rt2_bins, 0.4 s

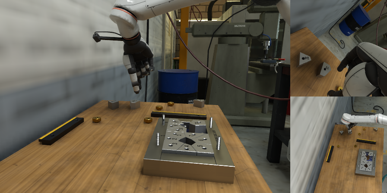R 695 -253 100, -17 -1 -99, 8 -100 0, 39, tips 21 25 177, 21 109 178, 9 62 105, -14 57 93, -31 56 84. Base. Camera 520 618 243, 16 -97 -20, -99 -16 1

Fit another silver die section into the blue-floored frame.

0 144 100 109 127 132 154 182 128 128 128 128 128 128 128 128 128 128 128 128 128 128 128 128 128 128
